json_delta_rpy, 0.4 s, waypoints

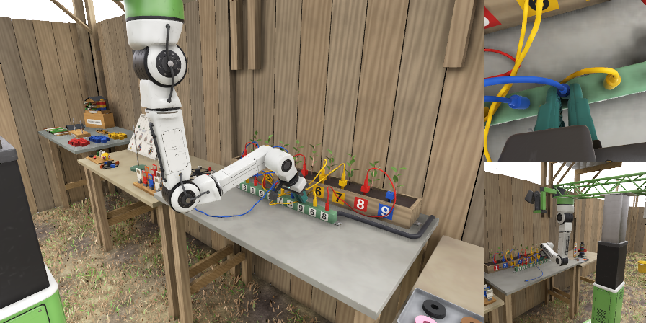R 795 -155 61, 61 -3 -79, -6 -100 -1, 11. Base. Camera -93 -712 538, 68 67 -30, 70 -72 -2

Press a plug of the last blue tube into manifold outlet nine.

{"arm": {"position": {"x": -1.2, "y": 0.6, "z": 0.9}, "rotation": {"roll": -0.1, "pitch": -0.1, "yaw": 0.1}, "grip": 0.27}, "base": {"forward": -0.1, "left": 0.1, "turn_left": 0.0}}
